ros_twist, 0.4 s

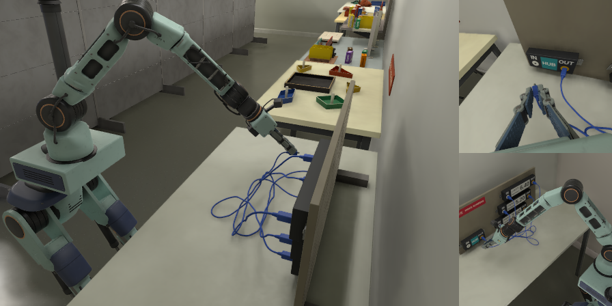R 649 345 118, 59 39 -71, 54 -84 0, 14. Base. Camera 845 -712 666, -32 82 -48, 93 38 2

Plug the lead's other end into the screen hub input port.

twist: {linear: {x: 0.053, y: 0.092, z: -0.017}, angular: {x: 0.04, y: -0.11, z: -0.75}}
gripper: {position: 0.008}
cmd_vel: {linear: {x: 0.000, y: 0.000}, angular: {z: 0.000}}
